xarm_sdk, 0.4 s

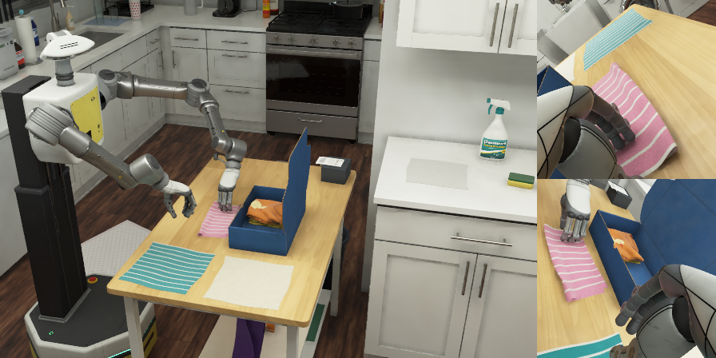R 574 -269 172, 0 0 -100, 77 64 0, 22, tips 15 31 134, 25 70 135, 7 69 136, -11 70 131. L 635 90 16, 0 0 -100, 2 100 0, 39, tips 14 -22 134, 25 -78 135, 7 -78 135, -11 -79 132. Base. Camera 1264 -2032 1245, -19 87 -45, 98 21 0
right.set_servo_cartesian([573.7, -269.5, 172.3, -180.0, -0.1, 129.9])
right.set_gripper_position(181)
right.move_thumb(15.4, 31.4, 134.5)
right.move_index(24.9, 70.1, 135.5)
right.move_middle(6.9, 69.3, 135.6)
right.move_ring(-11.2, 70.4, 131.1)
left.set_servo_cartesian([635.0, 90.4, 16.2, -179.8, 0.1, 178.9])
left.set_gripper_position(324)
left.move_thumb(13.9, -22.4, 134.2)
left.move_index(24.8, -78.2, 135.2)
left.move_middle(6.6, -78.1, 135.1)
left.move_ring(-11.2, -78.7, 131.7)
base.move(0.0, 0.0, 0.0)

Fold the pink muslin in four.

right.set_servo_cartesian([574.1, -269.5, 172.0, -179.9, -0.1, 129.9])
right.set_gripper_position(185)
right.move_thumb(15.0, 31.2, 134.5)
right.move_index(24.9, 70.2, 135.5)
right.move_middle(6.6, 69.5, 135.8)
left.set_servo_cartesian([634.8, 84.6, 14.3, -179.9, 0.1, 179.0])
left.set_gripper_position(215)
left.move_thumb(15.5, -29.9, 134.2)
left.move_index(24.8, -72.1, 135.2)
left.move_middle(6.6, -70.4, 135.1)
left.move_ring(-11.2, -69.1, 131.7)
base.move(0.0, 0.1, 0.0)
